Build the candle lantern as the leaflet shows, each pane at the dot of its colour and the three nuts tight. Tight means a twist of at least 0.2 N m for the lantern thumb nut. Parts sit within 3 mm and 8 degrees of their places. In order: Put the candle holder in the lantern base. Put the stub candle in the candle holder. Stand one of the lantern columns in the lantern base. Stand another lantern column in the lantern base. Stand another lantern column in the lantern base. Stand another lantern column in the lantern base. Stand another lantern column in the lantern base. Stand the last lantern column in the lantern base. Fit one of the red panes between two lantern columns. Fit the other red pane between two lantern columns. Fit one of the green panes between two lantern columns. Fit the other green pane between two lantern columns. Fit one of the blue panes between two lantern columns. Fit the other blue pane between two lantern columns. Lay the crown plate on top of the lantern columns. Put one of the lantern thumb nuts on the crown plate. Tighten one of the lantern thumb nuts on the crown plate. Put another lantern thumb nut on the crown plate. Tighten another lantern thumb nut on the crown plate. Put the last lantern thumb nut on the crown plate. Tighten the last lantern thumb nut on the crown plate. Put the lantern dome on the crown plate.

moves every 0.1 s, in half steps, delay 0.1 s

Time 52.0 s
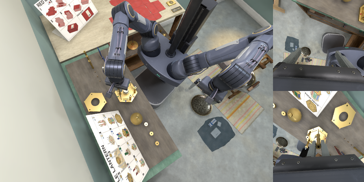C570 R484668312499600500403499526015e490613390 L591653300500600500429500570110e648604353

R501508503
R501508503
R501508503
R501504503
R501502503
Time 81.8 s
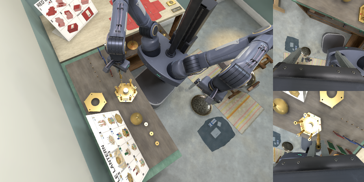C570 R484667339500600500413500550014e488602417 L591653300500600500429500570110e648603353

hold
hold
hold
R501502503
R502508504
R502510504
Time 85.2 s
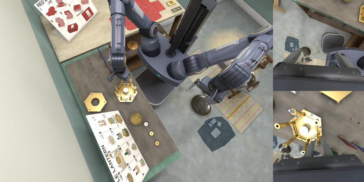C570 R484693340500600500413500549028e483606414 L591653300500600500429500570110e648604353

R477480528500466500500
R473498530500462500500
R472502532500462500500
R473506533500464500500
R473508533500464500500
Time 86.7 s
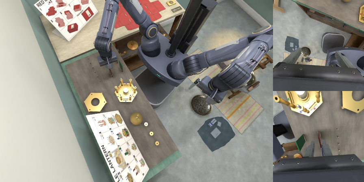C570 R463692361500600500409500458025e480606433 L591653300500600500429500570110e648604353

R494502508500490500500
hold
hold
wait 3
R503498502
hold
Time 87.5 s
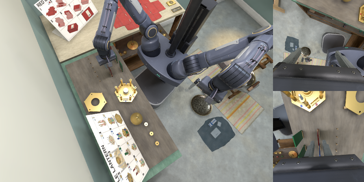C570 R462693363500600500414500450025e479607435 L591653300500600500429500570110e648604353

hold
hold
R500518500
R500538500
R502550501
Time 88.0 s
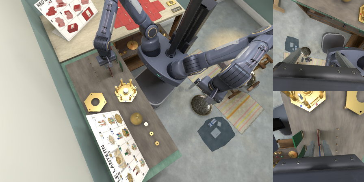C570 R462695363500600500414500450025e479607434 L591653300500600500429500570110e648604353

R501544503500500500475
R501530503
hold
R502502501
hold
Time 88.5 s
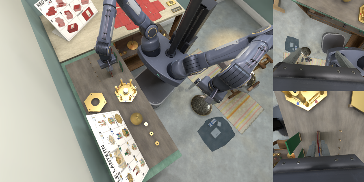C570 R462703363500600500414500450010e476610432 L591653300500600500429500570110e648604353

hold
hold
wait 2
R501480503
R502456501
R508424496500504500500
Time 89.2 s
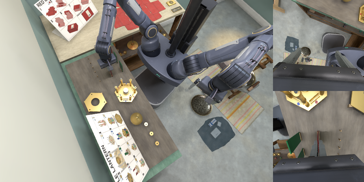C570 R462701363500600500414500450003e476609432 L591653300500600500429500570110e648604353

R516404487500510500500
R533404469500520500500
R552416451500530500500
R562426440500536500500
R565428438500540500500
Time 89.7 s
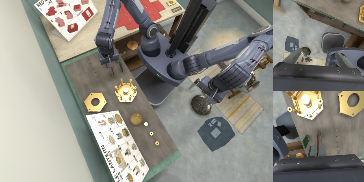C570 R470679355500600500406500465003e483604432 L591653300500600500429500570110e648604353

R564440439500540500500
R564454439498540499500
R564472439498540499500
R565484438498540499500e505508438
R564494439500538500500
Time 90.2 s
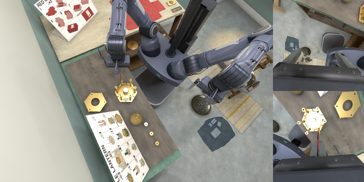C570 R486667339500600500400500500003e486603419 L591653300500600500429500570110e648604353

R563498438500538500500
R564498439500540500500
R564500439498540499500
R563508441498538499500
R560524442498536499500
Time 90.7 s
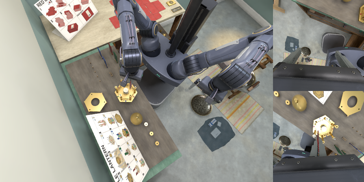C570 R503667323500600500406500534003e491606402 L591653300500600500429500570110e648604353

R544556459500528500500
R523588479499516502500
R502606497e482522481
R490600508498502499500
R477576516
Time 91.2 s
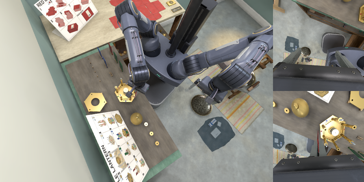C570 R510686315500600500413500550003e494611390 L591653300500600500429500570110e648604353

R473542518
R480516516
R492504509
hold
hold
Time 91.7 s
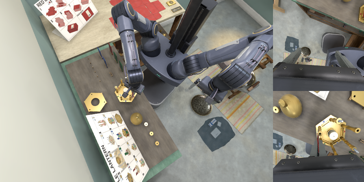C570 R506695318500600500413500550003e489613391 L591653300500600500429500570110e648603353

R499498502500500500506
R495500504
R493502507500498500500
R493502507
R494502506
R497506505
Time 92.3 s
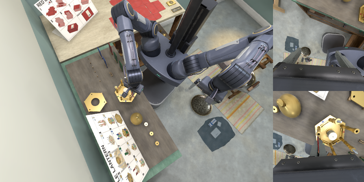C570 R505695318500600500413500549003e489613391 L591653300500600500429500570110e648603353

R498510503
R501510503
R501508503
R501508503
R501508503
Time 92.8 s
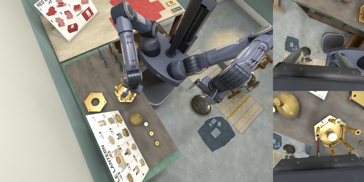C570 R504698319500600500413500549003e489613391 L591653300500600500429500570110e648603353

R501508503
R501506503498500499510
R501504503500500500505
hold
R500500500
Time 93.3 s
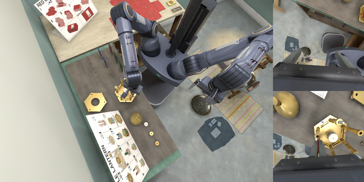C570 R504700319501600500413500549004e488614391 L591653300500600500429500570110e648603353

hold
hold
hold
hold
hold
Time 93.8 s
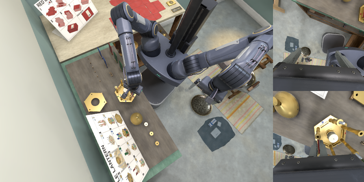C570 R504700319500600500413500549007e488614390 L591653300500600500429500570110e648603353

hold
R499498504
hold
hold
hold
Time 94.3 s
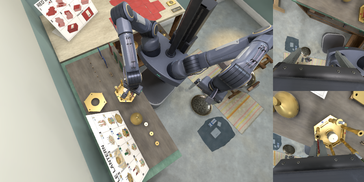C570 R504700319500600500413500549007e488614390 L591653300500600500429500570110e648603353

R501498503498500499515
hold
hold
hold
R499494502
R499478502
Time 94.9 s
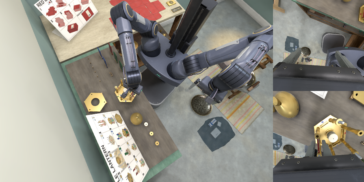C570 R504700319501600500413501549022e488614391 L591653300500600500429500570110e648603353

R497456508500498500504
R490434529500492500500
R476430554499484502500
R463454581499476502500
R455482600500470500500e480476595
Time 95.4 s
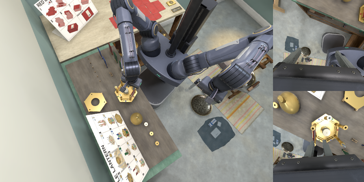C570 R501687326500600499409500542026e488609399 L591653300500600500429500570110e648603353

R452500605503468499500
R451502607502466501500
R452504605500468500500
R451508607500468500500
R451508607500468500500
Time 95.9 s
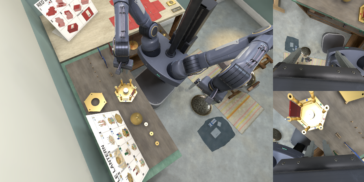C570 R488687353500600499401500515026e486602424 L591653300500600500429500570110e648604353

R452508608502466501500
R452508608502466501500
R453508603502468501500
R452508605500468500500
R451508607500466500500
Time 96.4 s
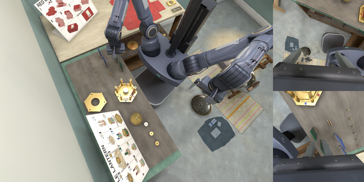C570 R475690379500600499401500485026e497598445 L591653300500600500429500570110e648604352

R451508607502466501500
R453508603502468501500
R454508599502468501500
R458508592500470500500
R469504568502478501500
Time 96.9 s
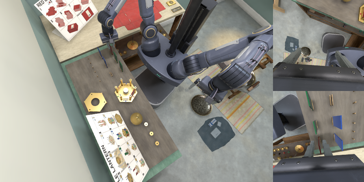C570 R462692406500600500409500458026e510594453 L591653300500600500429500570110e648604353

R480502544502486501500
R491500521
R497500508
hold
hold
hold
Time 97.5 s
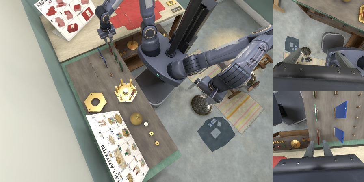C570 R459693414500600500413500450026e513594453 L591653300500600500429500570110e648604353

hold
R501500498
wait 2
R500504500
R500520500
R502538501
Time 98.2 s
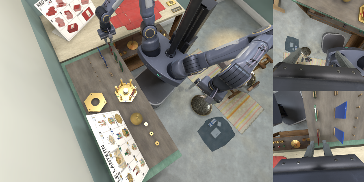C570 R459693413500600500413500450026e513594453 L591653300500600500429500570110e648604353

R502548501
R502544501500500500474
R500530500
R500512500
hold
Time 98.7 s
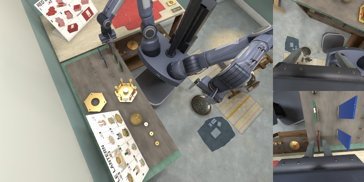C570 R459703413500600500413500450018e506596452 L591653300500600500429500570110e648604353

hold
hold
hold
hold
R499480502
R500456500
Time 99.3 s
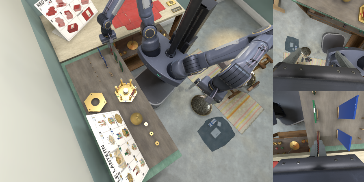C570 R459703413500600500413500450003e506596452 L591653300500600500429500570110e648604353

R502426494500502500500
R504408483500506500500
R505418453500516500500
R508446419498526499500
R508464397500534500500
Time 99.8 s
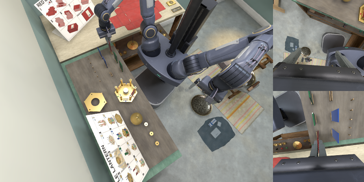C570 R459685407500600500410500457003e514594454 L591653301500600500429500570110e648604353

R512468392500536500500
R518470394498536499500
R522470392498536499500
R526470392500536500500e434520458
R528470396500538500500
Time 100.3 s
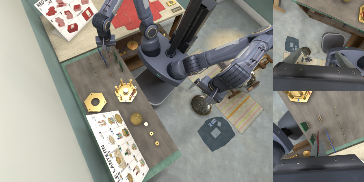C570 R463677379500600500401500487003e499597447 L591653300500600500429500570110e648604353

R534470398498538499500
R538470400498536499500
R543470403500536500500
R544470405499536502500
R550472403497536501500
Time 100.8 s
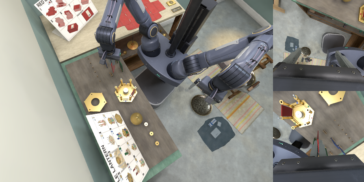C570 R473669353500600501402500520003e487602431 L591653300500600500429500570110e648604353

R555478407498536499500
R555502414500536500500
R548532424500530500500
R530568451498520499500
R513594480e481522471
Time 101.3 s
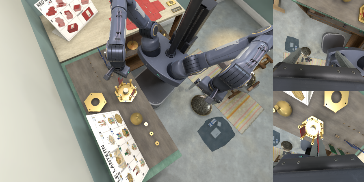C570 R486670330500600501412500547003e486606410 L591653300500600500429500570110e648604353

R496606502e474522488
R488598511499500502500e475522491
R479574517e479516498
R473544518
R481516514
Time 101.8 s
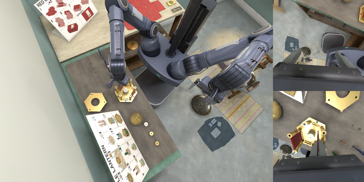C570 R483694331500600500413500550003e481611405 L591653300500600500429500570110e648604353

R493504507
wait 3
R501498503
hold
R499498504
hold
R501498503
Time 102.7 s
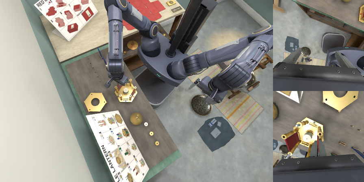C570 R481695332500600500413500550003e480612406 L591653300500600500429500570110e648604353

hold
R501498503500500500506
R498500503
R494502506
R494502506
R494502506
R497504505
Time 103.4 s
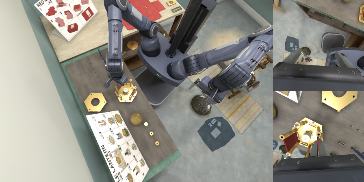C570 R481696332500600500413500549003e480612406 L591653300500600500429500570110e648604353

R498508503
R501510503
R502510501
R502508501
R501508503
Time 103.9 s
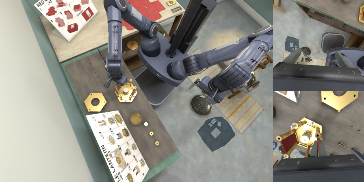C570 R480698333500600500413500550003e479612406 L591653300500600500429500570110e648604353

R501508503
R501508503498500499510
R501506503498500499505
hold
hold
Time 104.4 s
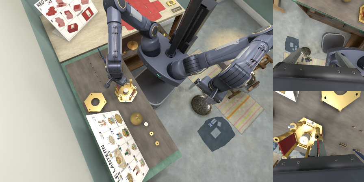C570 R480700333501600500413501550003e479613406 L591653300500600500429500570110e648604353

hold
hold
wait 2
R500500500500500500515
hold
hold
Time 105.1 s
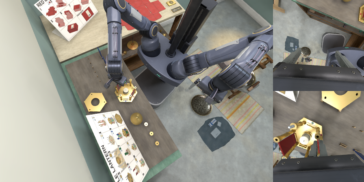C570 R480700332501600500413501550007e479613406 L591653300500600500429500570110e648604353

R501498503
hold
hold
R501494503
R501478503
R502458504500498500500
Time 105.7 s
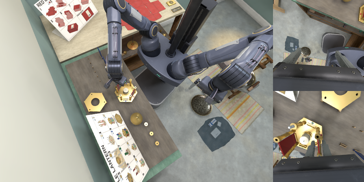C570 R480700333501600500413501550022e479613406 L591653300500600500429500570110e648604353

R502436511500492500500
R502428523500486500504
R501450539500476500500
R501482549500468500500
R501498553500462500500
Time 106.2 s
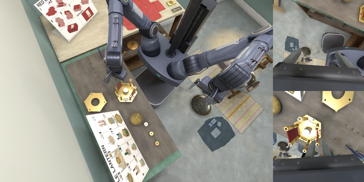C570 R480686337501600500409501541022e481608413 L591653300500600500429500570110e648604353

R502500554500462500500
R502504554500462500500
R502506554500464500500
R502510554500462500500
R502510554500462500500
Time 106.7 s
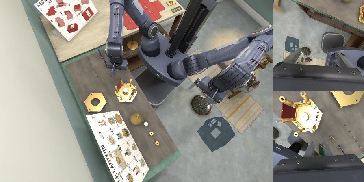C570 R480687350500600500400500508026e483605425 L591653300500600500429500570110e648603353

R503510553500462500500
R504510555500462500500
R503510553500464500500
R502510554502464501500
R502510552502464501500
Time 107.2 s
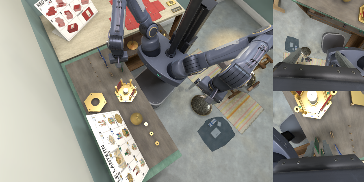C570 R481690364500600500403500474026e487602436 L591653300500600500429500570110e648603353

R504510548500466500500
R502508537500474500500
R502504526500484500500
R501500513500492500500
hold
